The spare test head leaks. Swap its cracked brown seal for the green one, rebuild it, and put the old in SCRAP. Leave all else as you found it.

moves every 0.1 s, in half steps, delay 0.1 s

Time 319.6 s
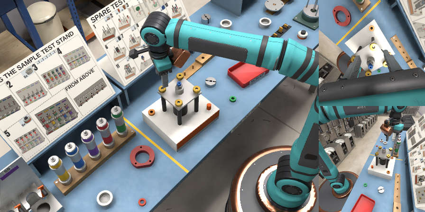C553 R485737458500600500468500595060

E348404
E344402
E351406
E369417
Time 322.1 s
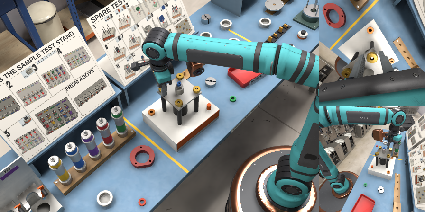C553 R484754460500600499468500595038

hold
hold
hold
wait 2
R503498499500454500500
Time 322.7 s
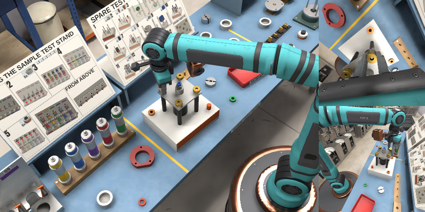C553 R484754460500600500468500595024

R503498499500408500500
R503498499500370500500
R501498498500356500500
R501498499501354501500
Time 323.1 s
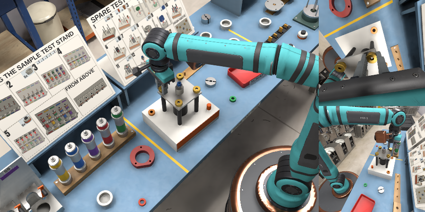C553 R484754460500600499435500576024

R502498499501352502500
R502498499501352502500
R500498500500352502500
R500498500500352502500
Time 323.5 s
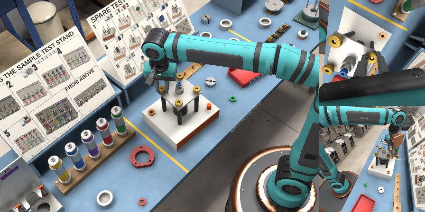C553 R484754459500600500400500504024

R500498500500354502500
R500498500499354502500
R500498500499354502500
R499498499499352501500
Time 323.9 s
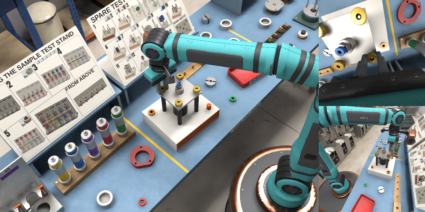C553 R485754460501600500429500429024

R499498498499352503500
R499498498499352503500
R500498498498352502500
R498498498498352502500
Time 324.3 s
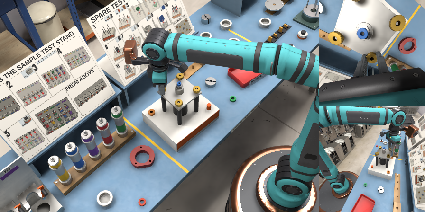C553 R485754460500600500504500400024

R499498498498352501500
R499498497497352501500
R500498497497352500500
R500498497497352500500
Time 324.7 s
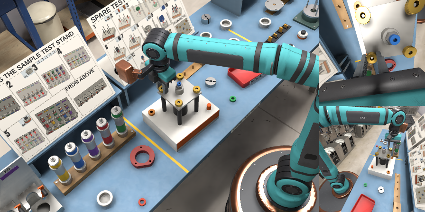C553 R485754460500600501577500436024

R500498496498354501500
R499498496498354501500
R500498496498354500500
R501498496498352500500
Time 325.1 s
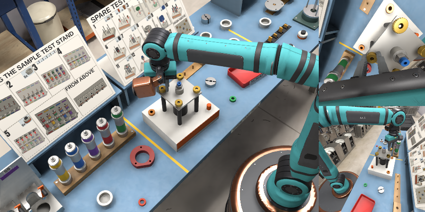C553 R484754460500600500599500513024

R501498496498358499500
R502498497498392499500
R501498496499432499500
hold
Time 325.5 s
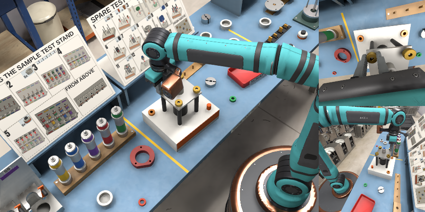C553 R484754460499600500562500579024

hold
hold
hold
hold
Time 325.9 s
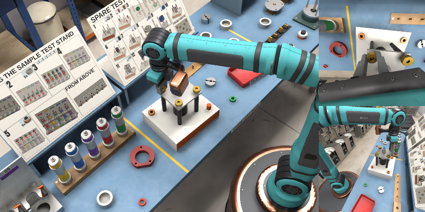C553 R484754460500600500550500586024

R501498497500500500514
R501498497500500500509
hold
hold
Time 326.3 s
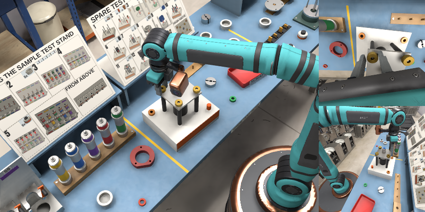C553 R484754459499600500550500587033

R503498501499526498500
R504496500499570498500
R503498501500612500500
R502498499500636500500
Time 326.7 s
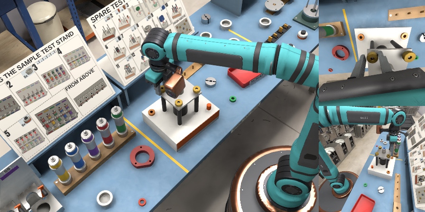C553 R484754460500600500566500575033

R501498499500646500500
R503498499500648500500
R503496499499648502500
R502496500500648502500
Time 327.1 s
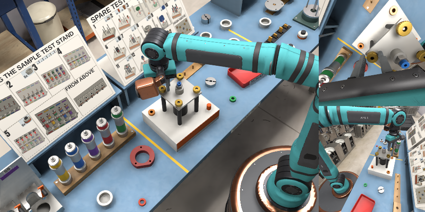C553 R484754459501600500600499504033

R502496500500648502500
R502498499500648500500
R502498499500648500500
R503498500502650499500
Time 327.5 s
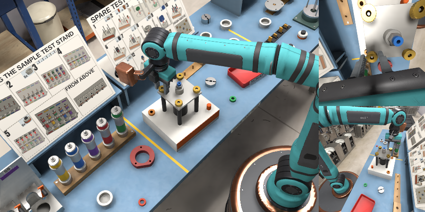C553 R484754460500600499570499429033

R503498500503650500500
R503498499503648499500
R502498499502648501500
R502498498500648500500
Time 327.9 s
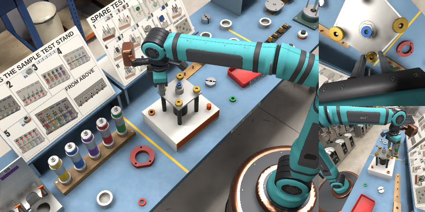C553 R484754460500600499494499400033

R502498500500648500500
R502498499500648500500
R502498499502648499500
R501498499501650499500
